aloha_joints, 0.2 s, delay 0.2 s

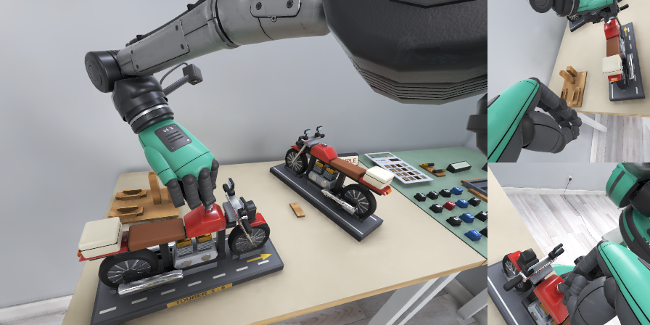R joints 149 -12 -143 65 158 -112 -170, 483 -41 188, 2 -15 -99, -83 -55 7, 0, tips 21 44 80, 17 48 125, 6 44 74, -10 40 66, -22 38 60. L joints 150 80 -104 104 122 -83 -24, 468 299 288, -1 -1 -100, -57 82 0, 0, tips 15 -42 124, 24 -50 126, 6 -49 124, -10 -42 60, -21 -40 54. Torso joints 136. Base. Camera 214 -23 431, 81 -24 -53, -24 -97 7
[2.619, 1.391, -1.819, 1.823, 2.137, -1.446, -0.427, 0.00, 0.015, -0.042, 0.124, 0.024, -0.050, 0.126, 0.006, -0.049, 0.124, -0.010, -0.042, 0.060, -0.021, -0.040, 0.054, 2.593, -0.208, -2.499, 1.139, 2.764, -1.958, -2.964, 0.00, 0.021, 0.044, 0.080, 0.017, 0.048, 0.125, 0.006, 0.044, 0.074, -0.010, 0.040, 0.066, -0.022, 0.038, 0.060, 0.136, 0.000, 0.000, 0.000]

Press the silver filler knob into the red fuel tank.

[2.619, 1.390, -1.820, 1.823, 2.137, -1.446, -0.427, 0.00, 0.016, -0.045, 0.122, 0.023, -0.048, 0.124, 0.006, -0.048, 0.124, -0.010, -0.042, 0.059, -0.021, -0.040, 0.055, 2.584, -0.204, -2.499, 1.142, 2.763, -1.949, -2.955, 0.00, 0.021, 0.045, 0.081, 0.017, 0.048, 0.125, 0.006, 0.043, 0.074, -0.010, 0.040, 0.067, -0.022, 0.038, 0.060, 0.136, 0.000, 0.000, 0.000]
